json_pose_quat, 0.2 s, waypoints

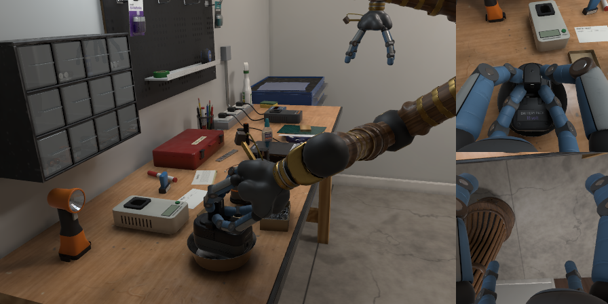R 456 -579 350, 5 0 -100, -75 -66 -4, 195, tips 0 -110 179, 109 0 179, 0 109 179, -109 0 179. L 746 394 125, 82 -14 -56, 26 -77 58, 33, tips 0 28 177, 23 -5 176, 3 -24 177, -26 3 177. Camera 449 1108 520, 34 -88 -32, -94 -34 -5
{"right": {"position": [0.456, -0.579, 0.350], "rotation": [0.009, -0.910, 0.413, -0.023], "gripper": 0.195, "thumb": [0.000, -0.110, 0.179], "index": [0.109, 0.000, 0.179], "middle": [0.000, 0.109, 0.179], "ring": [-0.109, 0.000, 0.179]}, "left": {"position": [0.746, 0.394, 0.125], "rotation": [0.215, 0.842, 0.264, 0.418], "gripper": 0.033, "thumb": [0.000, 0.028, 0.177], "index": [0.023, -0.005, 0.176], "middle": [0.003, -0.024, 0.177], "ring": [-0.026, 0.003, 0.177]}}

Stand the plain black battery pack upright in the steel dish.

{"right": {"rotation": [0.009, -0.910, 0.413, -0.024]}, "left": {"position": [0.745, 0.395, 0.119], "rotation": [0.215, 0.843, 0.264, 0.417], "gripper": 0.019, "thumb": [0.000, 0.010, 0.166], "index": [0.003, 0.016, 0.164], "middle": [-0.013, 0.002, 0.160], "ring": [0.002, -0.015, 0.160]}}
